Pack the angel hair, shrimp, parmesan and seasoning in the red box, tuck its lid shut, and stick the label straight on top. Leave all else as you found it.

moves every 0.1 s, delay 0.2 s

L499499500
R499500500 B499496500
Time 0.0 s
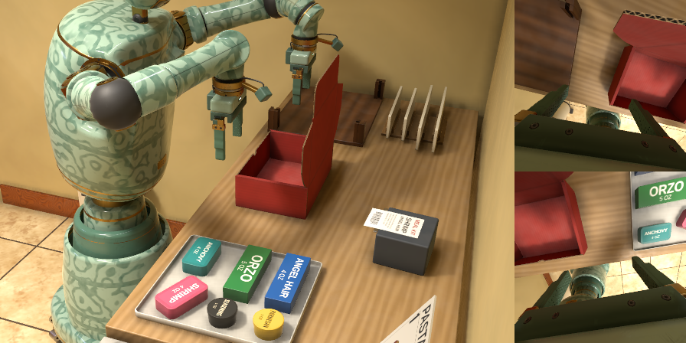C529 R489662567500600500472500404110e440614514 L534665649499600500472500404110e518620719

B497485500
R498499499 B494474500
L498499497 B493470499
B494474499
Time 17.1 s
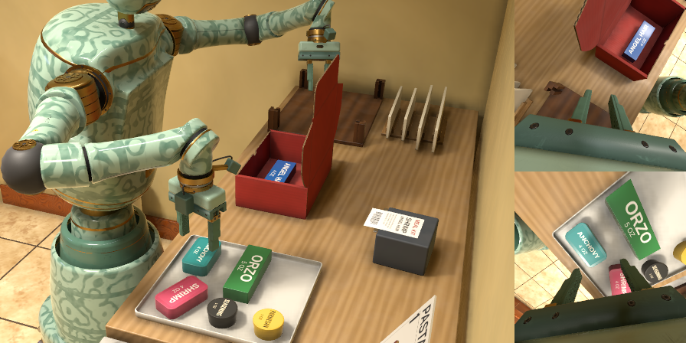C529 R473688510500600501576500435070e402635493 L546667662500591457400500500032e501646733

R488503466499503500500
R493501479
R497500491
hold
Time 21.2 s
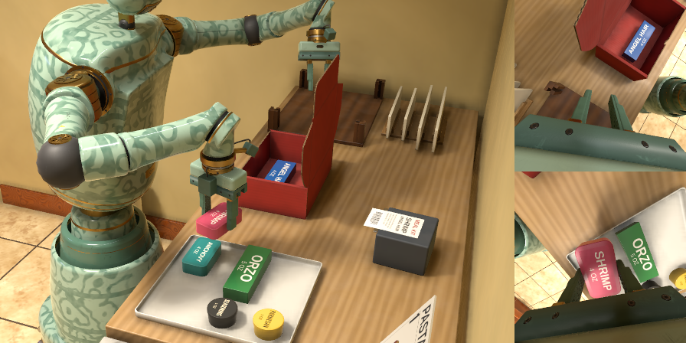C529 R485686529499600500582500442055e419633494 L546667662500591458400500499032e501646733

R522492550500494499500
R522493550501494500500
R522494550501495500500
R522496551500495499500
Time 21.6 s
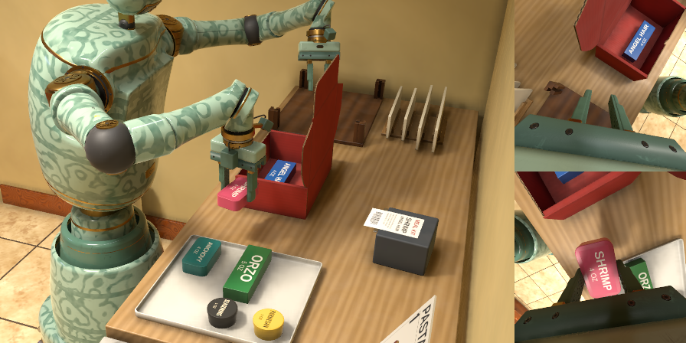C529 R495682551500600499586500450055e439629501 L546667662500591458400500499032e501646733

R522497551500495499500
R523498551501495500500
R523499551501495500500
R523499550501496499500
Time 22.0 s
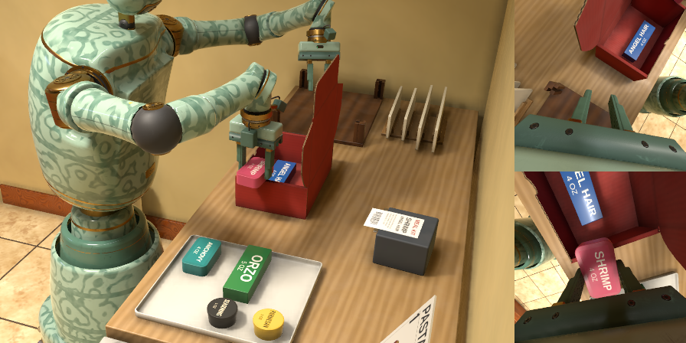C529 R504681572499600499590500456055e457626514 L546667662500591458400500499032e501646733

R523499550501496499500
R523501550500495499500
R521507547500496499500
R514524530501497499500
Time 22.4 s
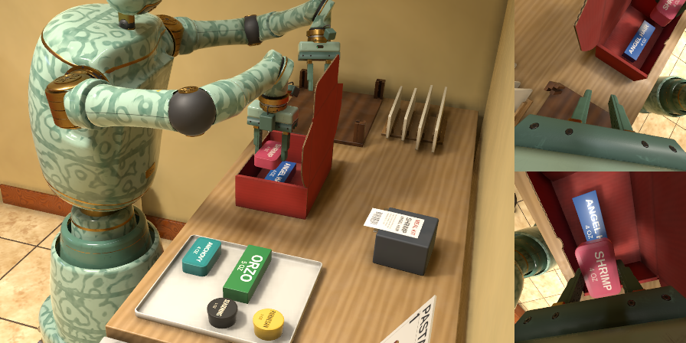C529 R514681594499600500593501462055e471625532 L546667662500591458400500499032e501646733

R506539512
R502539501
R500530499
R499516499
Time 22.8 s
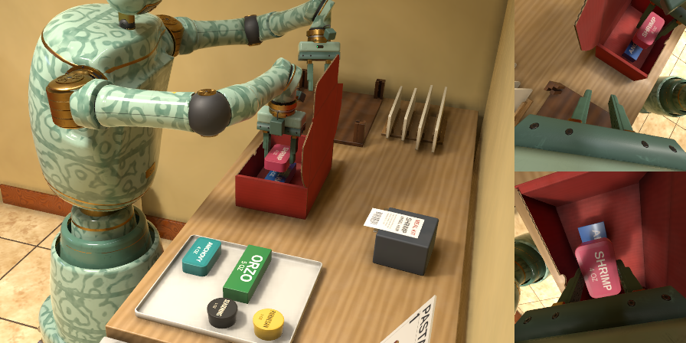C529 R519693605499600500594501466055e478632545 L546667662500591458400500500032e501646733

R499505499500500499513
hold
hold
hold
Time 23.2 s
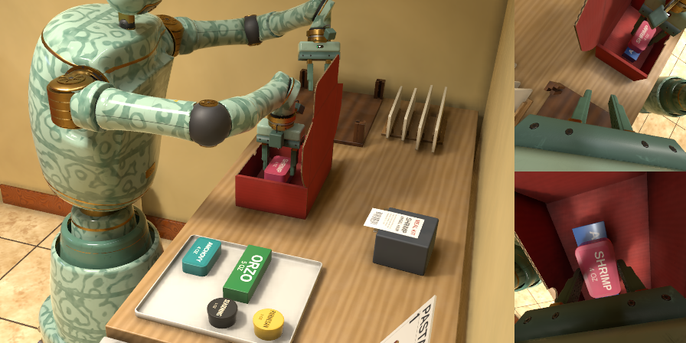C529 R519699605500600500594500466068e478637545 L546667662500591458400500500032e501646733

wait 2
R500483500
R499467498500501500500
R496461486501504499500
R493467470501508499500
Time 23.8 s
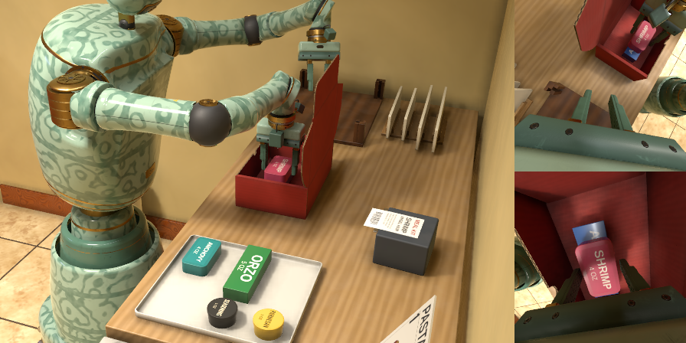C529 R519697605500600500594500466068e478636545 L546667662500591458400500500032e501646733

R490480456502512499500
R488493449503514498503
R488500445503515498500
R488501444502515498500
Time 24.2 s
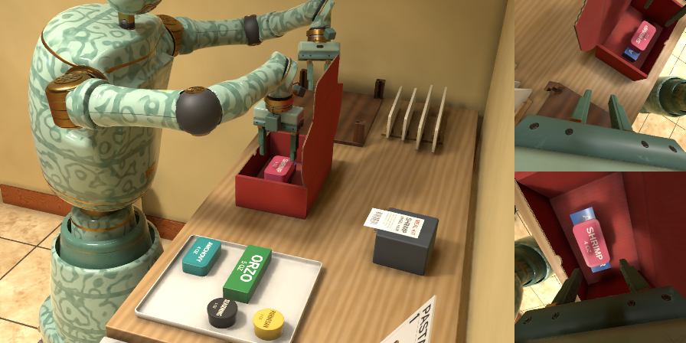C529 R517683594502600502590499456068e472627534 L546667662500590457400500500032e501646733

R488501444502515498500
R489501444502514498500
R490501443502513498500
R492501444502512498500
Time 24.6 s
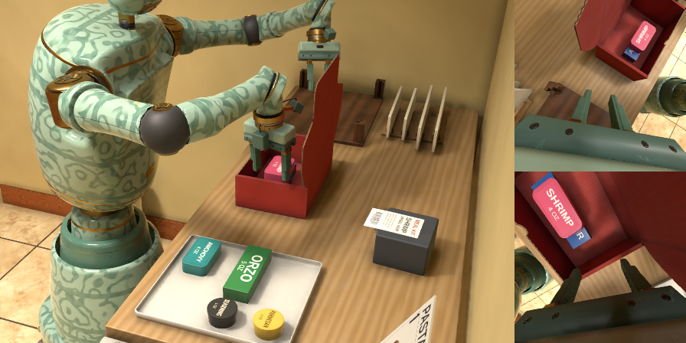C529 R512683571507600505578498438071e458628515 L546667662500590457400500500032e501646733

R494502444501511499500
R496503444501510499500
R498503444501509499500
R499502444501508499500
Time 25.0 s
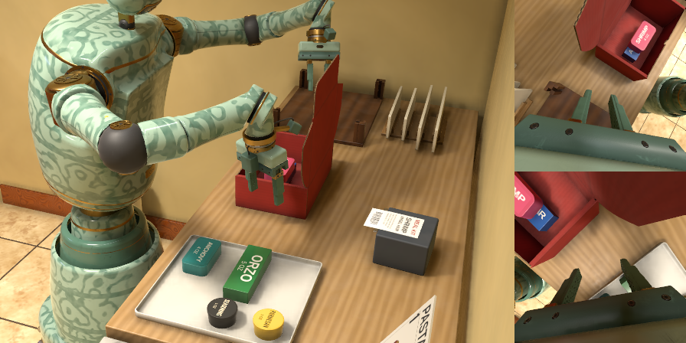C529 R509684546511599507566498425071e442631503 L546667662500590457400500500032e501646733

R499502443501508499500
R499503443501508498503
R500503444500508498500
R500503444500507498500
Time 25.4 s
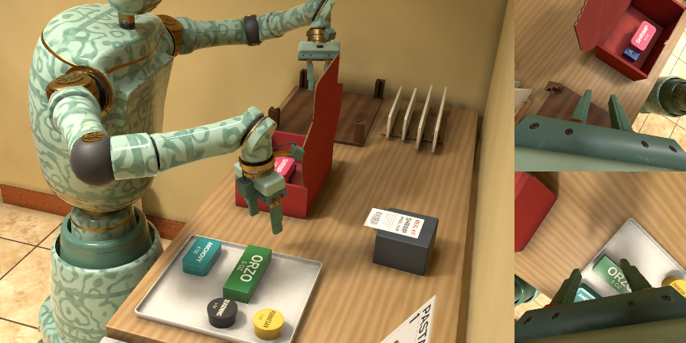C529 R508685522513599508556499417071e431634498 L546667662500591457400500500032e501646733

R500503443501507498500
R499502443501508499500
R499503443500508499500
R500502445500508498500
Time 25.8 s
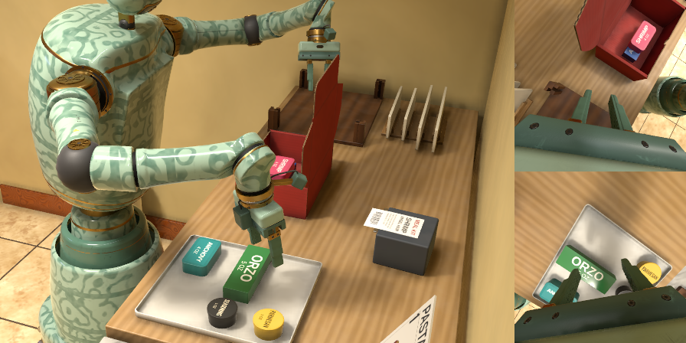C529 R508687498516598508547500411074e426636496 L546667662500591457400500499032e501646733

R500502453500507498500e512499503
R500501464500505499500
R501500479
R501500491499501499500
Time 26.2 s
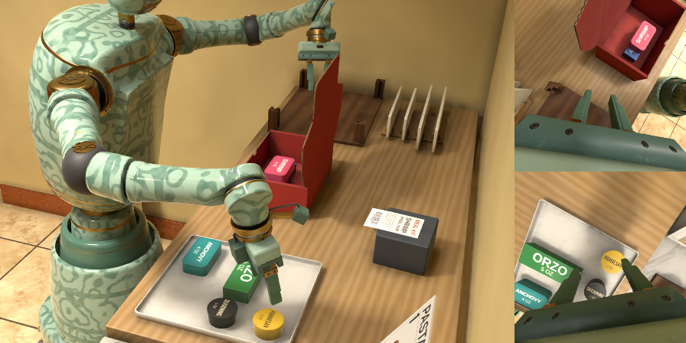C529 R507688475518598508536501407074e429637497 L546667661500591458400500500032e501646733

hold
hold
hold
hold
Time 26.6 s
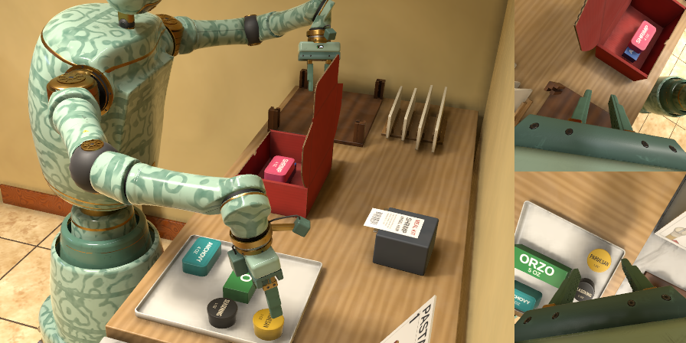C529 R508689470520598507534500406074e432637498 L546667662500591458400500500032e501646733

R502510502
R503521504
R503526504
R501525502500500500500
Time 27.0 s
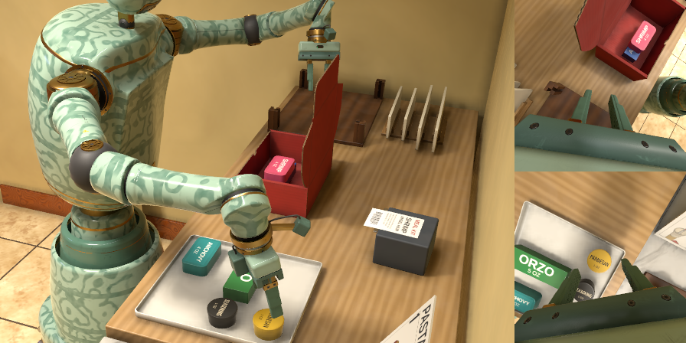C529 R508690470520598507534500406074e432638498 L546667662500591458400500500032e501646733

R500523501
R500520501
R500512501
hold
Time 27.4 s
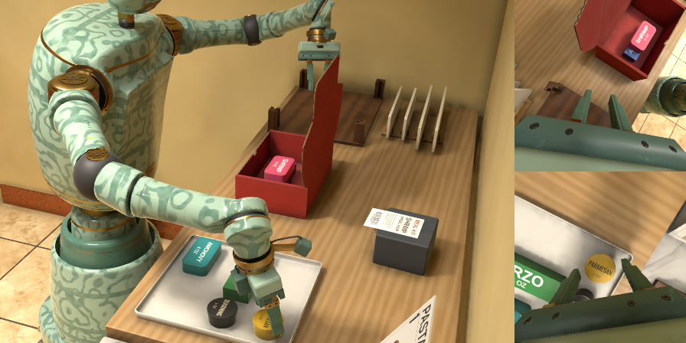C529 R509701471519598507534500406074e433642498 L546667662500591458400500500032e501646733

hold
hold
R500499500500500500460
R500499500500500500460
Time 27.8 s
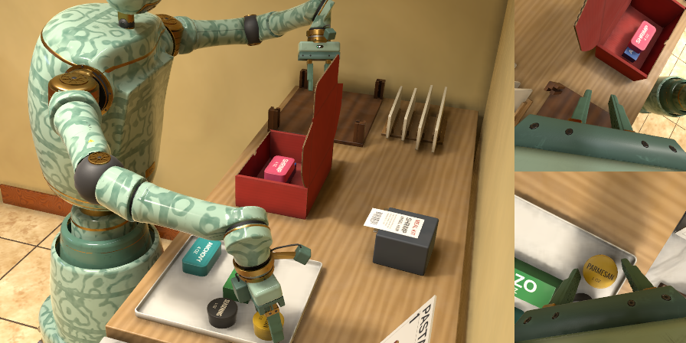C529 R509704471520598507534500406074e433644498 L546667662500591458400500500032e501646733

R499499500500500500460
R499499500500500500490
R499492500500500500490
R500479500500500500490
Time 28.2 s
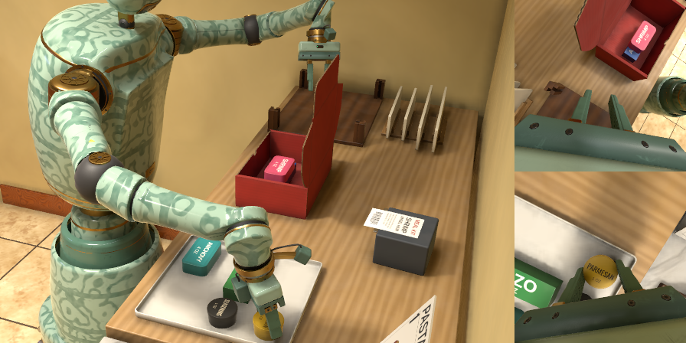C529 R509704471519598507534500406055e433644499 L546667662500591458400500500032e501646733

R499469500
R499467501
R499474501
R500487500
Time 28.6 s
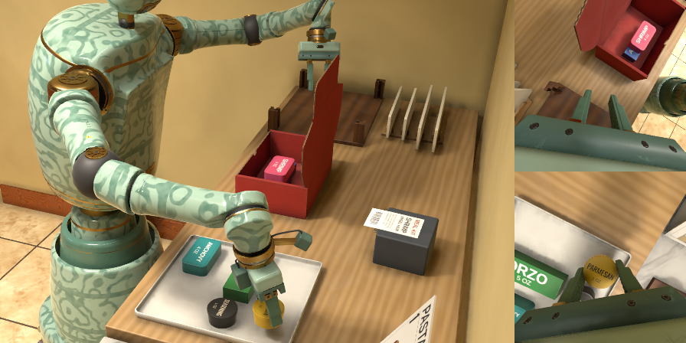C529 R509695471520598507534500406055e432641498 L546667662500591458400500500032e501646733

hold
hold
hold
R500497517500503500500e491495497
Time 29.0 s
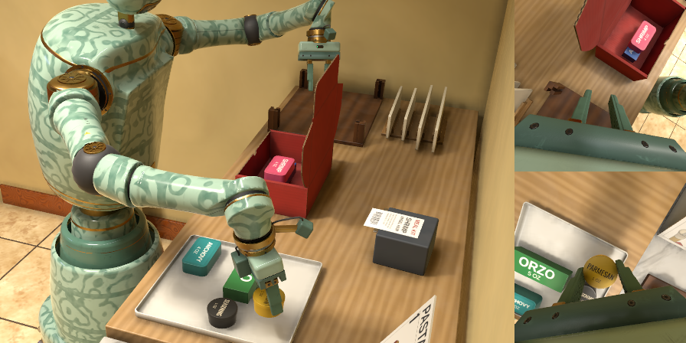C529 R509690471519598507534500406055e433639498 L546667662500591458400500500032e501646733

R500496534500505500500
R499495546500506500500
R500494552501507500500
R501494556501508500500
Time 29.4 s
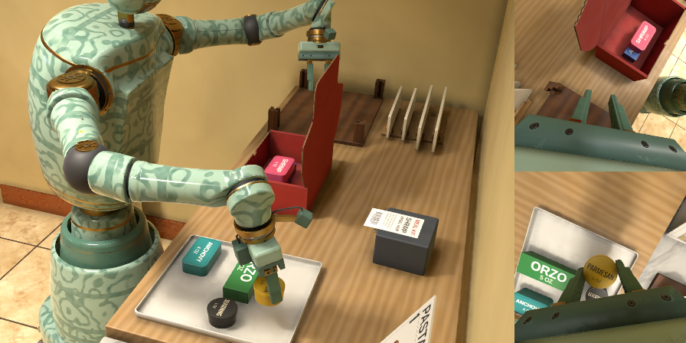C529 R509689480520598505529499404055e429637497 L546667662500591458400500500032e501646733

R501494557501508500500
R500493557502508500500
R500493557501508501500e509491503
R500494556501508501500e515490505
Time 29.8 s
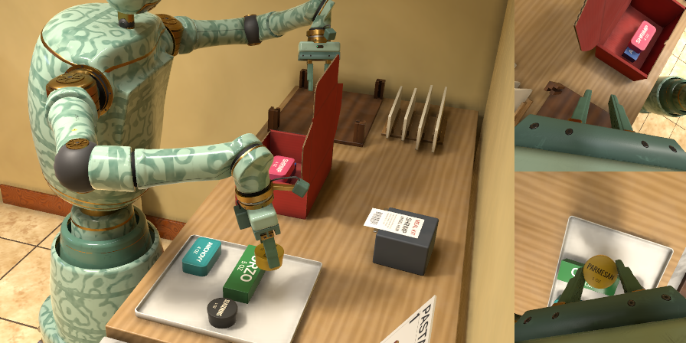C529 R510687503521598503518499402055e426636496 L546667662500591458400500500032e501646733

R501494556501508500500e516489506
R501494556501508500500e520491508
R501493556501508500500
R501494556501508501500
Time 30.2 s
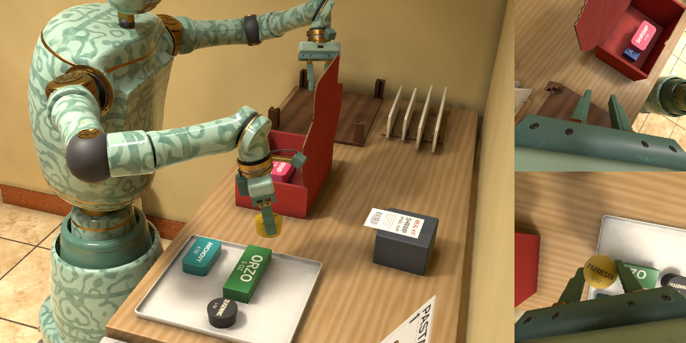C529 R510685526521598501506500400055e431632498 L546667662500591458400500500032e501646733

R502494556500508501500
R505494555500508500500
R509495554501508500500
R514497553501507500500
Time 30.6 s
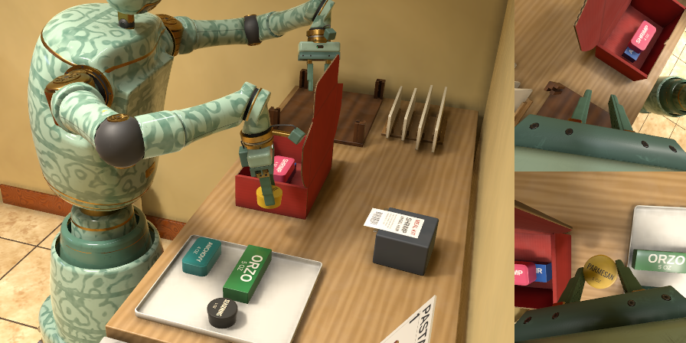C529 R512682550520598498493499400055e443627504 L546667662500591458400500500032e501646733

R519498551500507500500
R523499550500507499500
R525499550501506499500
R525498550501506499500
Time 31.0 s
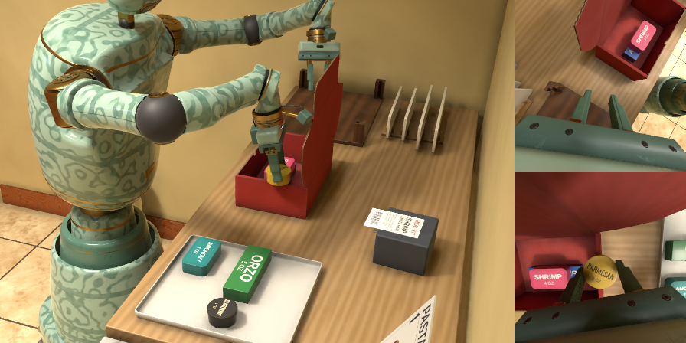C529 R518681572519598496482499402055e459622517 L546667662500591458400500500032e501646733

R525498549500507499500
R526499549500507499500
R526501548501506499500
R524512541501505499500
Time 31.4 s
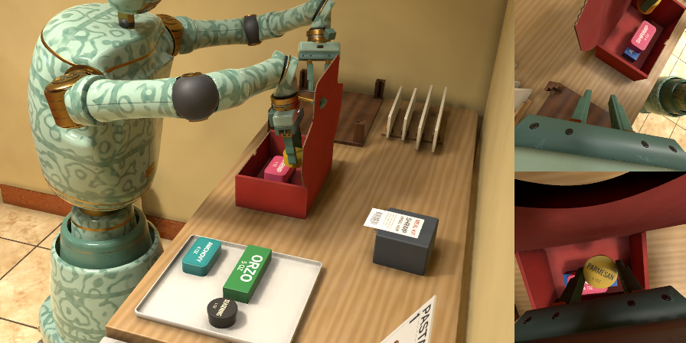C529 R529681593519598494472499404055e472620537 L546667662500591458400500499032e501646733

R520525531501504499500
R513538517
R506545505500501499500
R502541499
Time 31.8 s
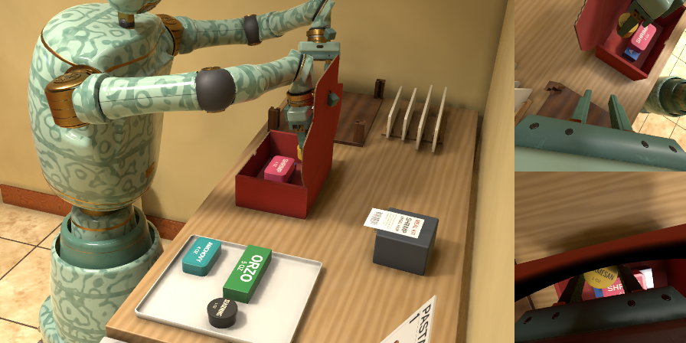C529 R538688609519598493466500406055e480624557 L546667662500591458400500499032e501646733

R500530498
R500516499
R499505499500500500514
hold
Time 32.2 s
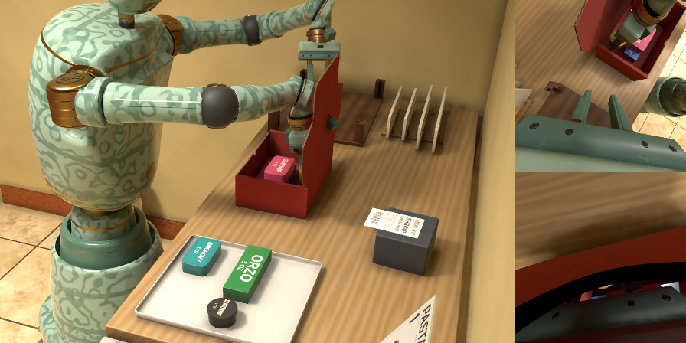C529 R539704610519598493465500406055e482634560 L546667662500591458400500500032e501646733

hold
hold
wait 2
R497483501
R494466501
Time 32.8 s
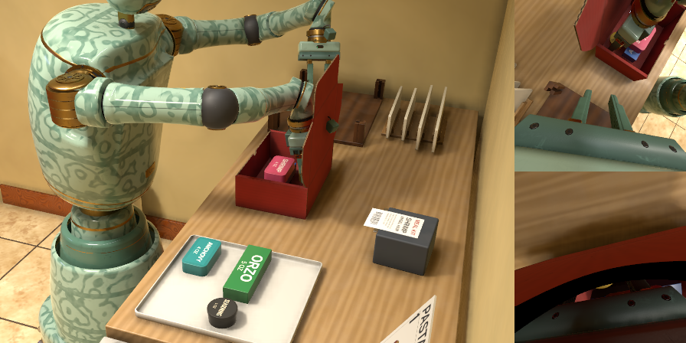C529 R539704610519598493465500406069e482635560 L546667662500591458400500500032e501646733

R490453498500499499500
R487452492500497500500
R482465475500495500500
R477483459500492501500
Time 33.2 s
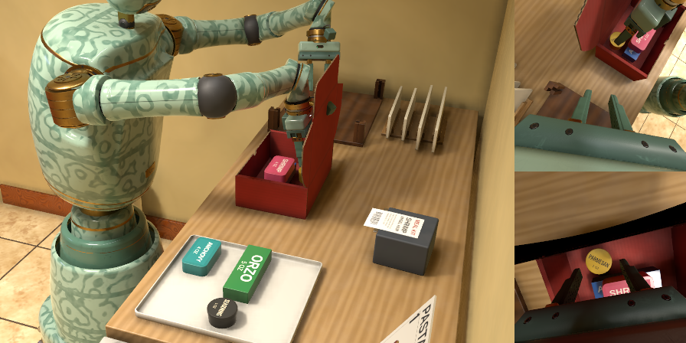C529 R536690609520598493466500406069e481628558 L546667662500590457400500500032e501646733

R475495450500490501500
R475499448500490501503
R475501448500490501500
R475501448499490501500
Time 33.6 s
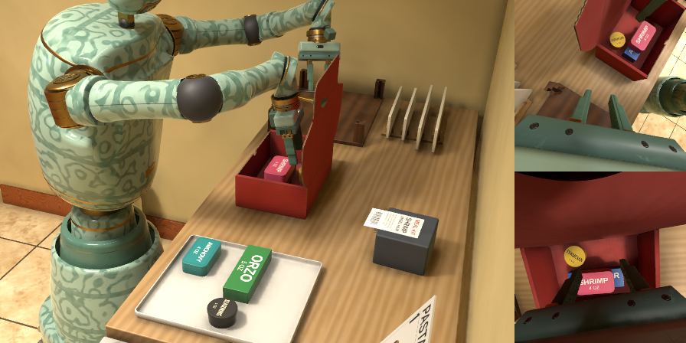C529 R527683592521598496478501403069e474622539 L546667661500590457400500500032e501646733

R475501448499490501500
R475501448500490500500
R476501448500491500500
R477502447499491501500
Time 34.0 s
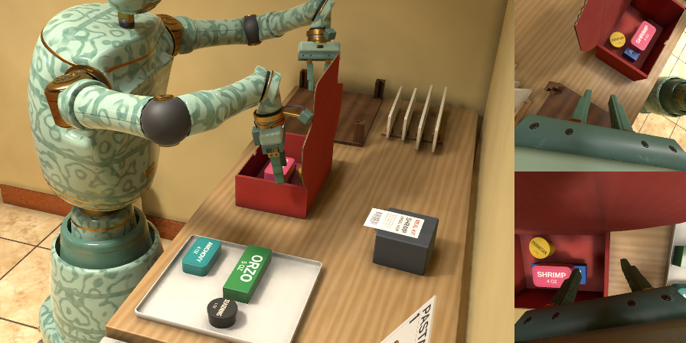C529 R517683571521598499492500400072e461624518 L546667662500590457400500500032e501646733

R479502447499492501500
R480503446499492501500
R480503446500493500500
R481504446500493500500
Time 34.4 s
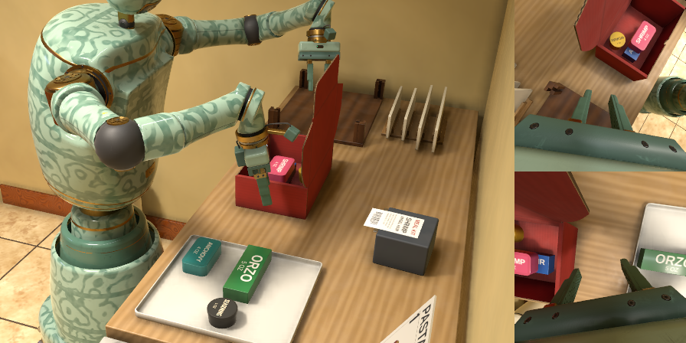C529 R508684548521598501505500400072e442629503 L546667662500590457400500500032e501646733

R482503446499494500500
R483504446499494501503
R483503446499494500500
R483503445500494500500
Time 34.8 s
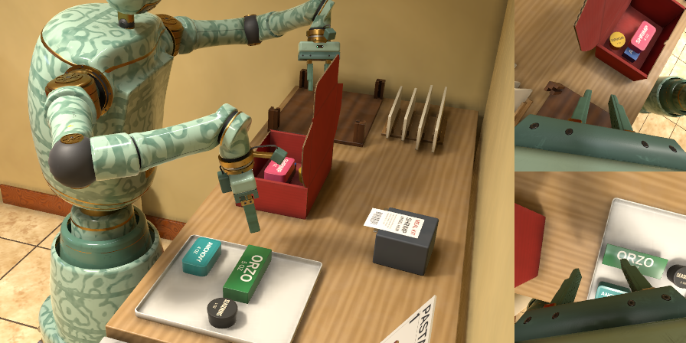C529 R500685525521598504515500401072e424633495 L546667662500590457400500500032e501646733

R483503446500494500500
R483503447499494500500
R483503447499494500500
R483503447499494500500
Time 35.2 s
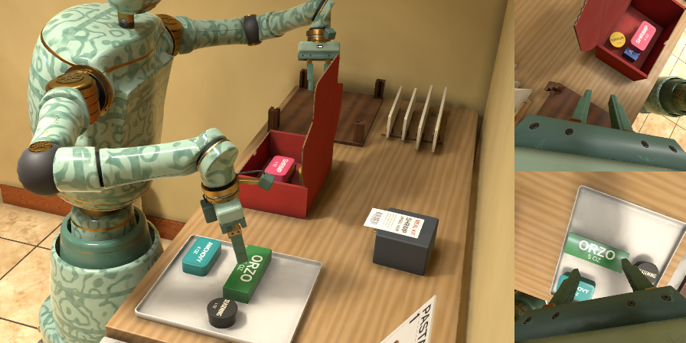C529 R493687502520598506524501403075e411636493 L546667662500591457400500500032e501646733

R486503454499495500500
R489502465499496500500
R493501480
R497500491499499500500
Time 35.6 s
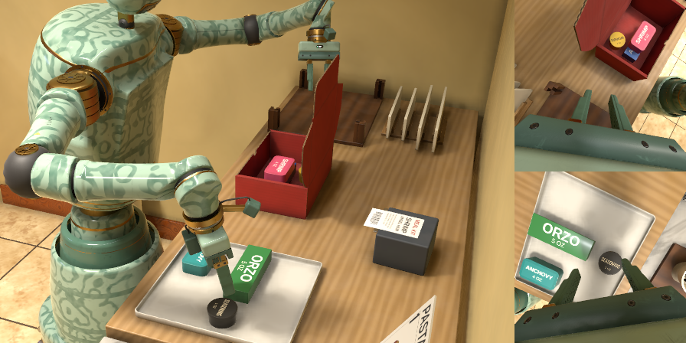C529 R487688482520598508532501405075e405637493 L546667661500591458400500500032e501646733

hold
R500499500
hold
hold
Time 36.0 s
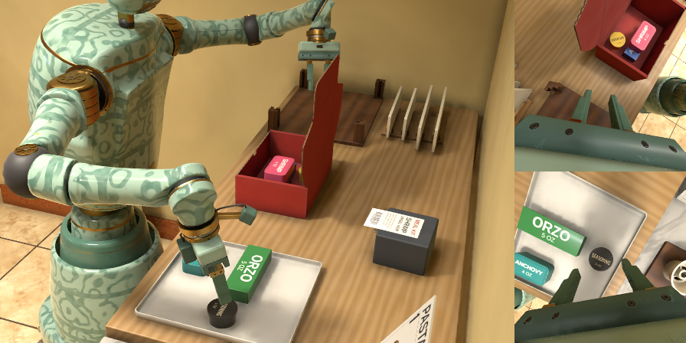C529 R486689478519598507534500406075e405637493 L546667662500591458400500500032e501646733

R503510501e502498500
R505520501
R505525501
R502526501
R501524501
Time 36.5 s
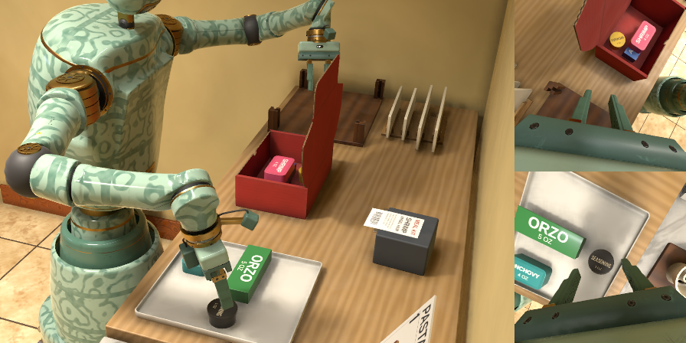C529 R487693478519598507534500406075e406637493 L546667662500591458400500500032e501646733

R500520501
R500511500
hold
hold
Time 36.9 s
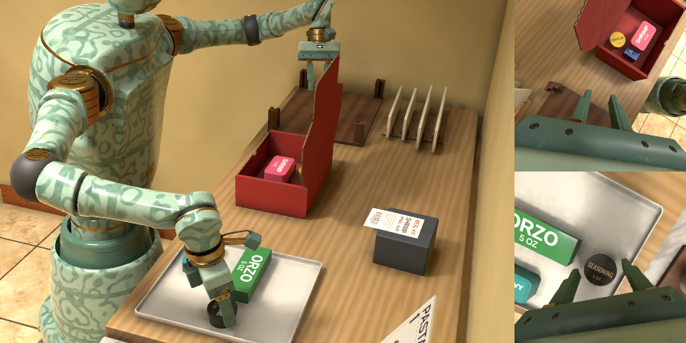C529 R488703478519598507534500406075e407640493 L546667662500591458400500500032e501646733

R499499500500500499460
R499499500500500500460
R499500500500500500460
R500500500500500500490
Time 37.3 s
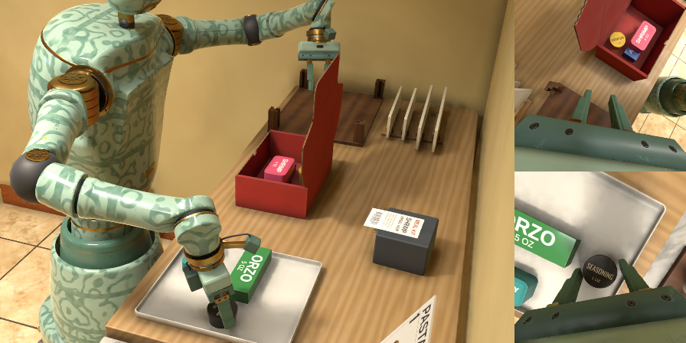C529 R487704478520598507534500406056e407640493 L546667662500591458400500500032e501646733

R500497500500500500490
R500486500500500500490
R500473501
R499467501
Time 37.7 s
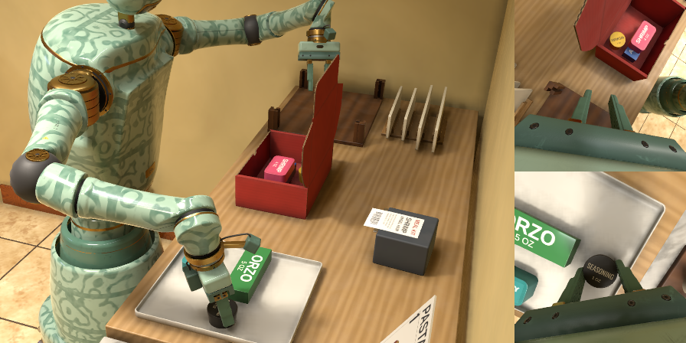C529 R488703478519598507534500406055e407640493 L546667662500591458400500500032e501646733

R499470501
R499481500
hold
R500499500
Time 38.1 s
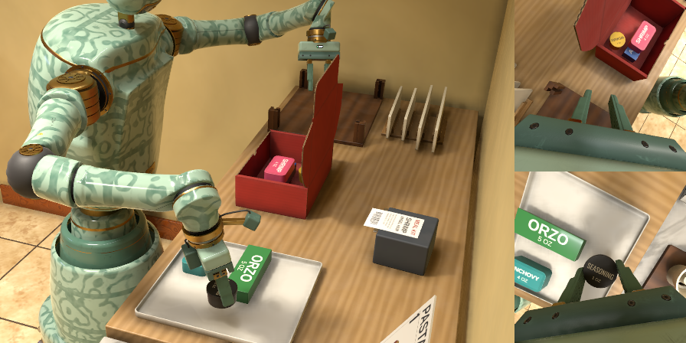C529 R488691478520598507534500406055e406637493 L546667662500591458400500500032e501646733

hold
hold
hold
R504497515500502500500
R508496531500506500500
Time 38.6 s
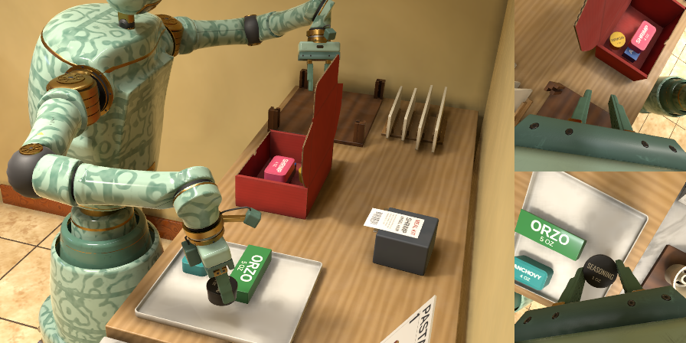C529 R488690478520598507534500406055e406637493 L546667662500591458400500500032e501646733

R512494544500508500500
R514493550500509500500
R514493552501510500500e515494501
R514494552501510500500e520493502
